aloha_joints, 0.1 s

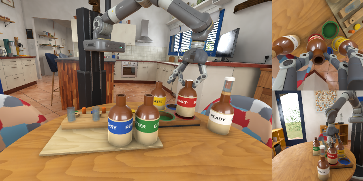R joints -4 63 -7 62 -11 68 153, 754 3 220, -5 0 -100, -100 -9 5, 29, tips 0 -26 175, 30 98 176, 0 26 178, -30 98 176. Torso joints 886. Camera 936 -707 348, -58 77 -26, 79 61 5
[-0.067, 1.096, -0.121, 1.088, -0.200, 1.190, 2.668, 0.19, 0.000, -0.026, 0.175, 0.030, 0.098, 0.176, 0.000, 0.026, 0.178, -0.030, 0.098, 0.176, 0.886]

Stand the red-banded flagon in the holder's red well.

[-0.065, 1.108, -0.120, 1.080, -0.195, 1.191, 2.664, 0.09, 0.000, 0.013, 0.155, 0.030, 0.098, 0.176, 0.000, -0.032, 0.139, -0.030, 0.098, 0.176, 0.887]
